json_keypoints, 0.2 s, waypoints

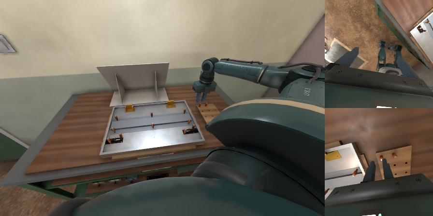R 352 -553 88, 0 0 -100, -51 -86 0, 21. L 333 249 372, 0 0 -100, 0 -100 0, 110. Base. Head -39 42. Camera 94 -53 487, 58 -47 -67, -63 -78 0
{"right": {"points": [352.1, -552.5, 208.2, 362.8, -534.9, 88.3, 341.9, -570.2, 88.2]}, "left": {"points": [333.0, 248.8, 491.9, 333.0, 183.7, 372.0, 333.0, 313.7, 371.9]}, "base": [0.0, 0.0, 0.000], "head": [-0.680, 0.731]}

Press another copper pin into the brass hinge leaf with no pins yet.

{"right": {"points": [347.5, -559.8, 186.2, 358.0, -542.5, 66.2, 337.0, -577.8, 66.3]}, "left": {"points": [333.2, 248.7, 491.8, 333.3, 183.7, 371.8, 333.3, 313.7, 371.8]}, "head": [-0.678, 0.729]}
